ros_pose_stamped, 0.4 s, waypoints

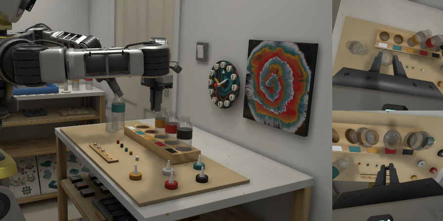R 501 -147 180, -1 1 -100, 9 -100 -1, 10. L 487 68 201, 51 -11 -85, -22 -98 0, 29. Base. Camera -306 -1143 448, 64 74 -21, 76 -65 3
right_pose: {position: {x: 0.5013, y: -0.1473, z: 0.1800}, orientation: {x: -0.999, y: -0.047, z: 0.004, w: 0.003}}
right_gripper: {position: 0.0105}
left_pose: {position: {x: 0.4867, y: 0.0682, z: 0.2015}, orientation: {x: 0.956, y: -0.105, z: 0.272, w: 0.028}}
left_gripper: {position: 0.0293}
base: {forward: 0.0000, left: 0.0000, turn_left: 0.000}

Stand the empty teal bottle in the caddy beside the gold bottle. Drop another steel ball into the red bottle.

right_pose: {position: {x: 0.5589, y: -0.1692, z: 0.1780}, orientation: {x: -0.999, y: -0.043, z: -0.001, w: -0.002}}
right_gripper: {position: 0.0074}
left_pose: {position: {x: 0.5288, y: 0.0116, z: 0.2084}, orientation: {x: 0.946, y: -0.168, z: 0.272, w: 0.050}}
left_gripper: {position: 0.0252}
